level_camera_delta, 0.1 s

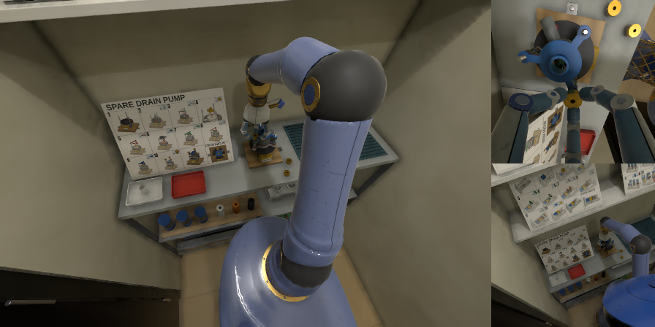R 37 524 505, 0 100 0, -13 0 -99, 20, tips 0 -17 146, 15 9 146, -15 9 146. Base. Head -11 55. Camera 675, 0 82 58, 100 0 0

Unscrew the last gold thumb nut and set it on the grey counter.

R500499500500471500485t500511494i486491492m514492493 B500500500
